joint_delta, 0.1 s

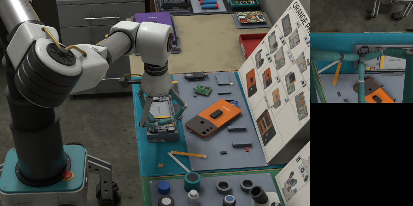R joints 62 67 -95 131 60 -75 7, 392 -264 19, 0 0 -100, 47 88 0, 13, tips 0 -13 168, 11 7 168, -11 6 167. Torso joints 389. Base. Camera 343 -1325 958, 3 78 -62, 100 -5 0

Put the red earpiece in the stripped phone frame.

R517509512515525483486515t500490500i509504500m491505500 B500500500
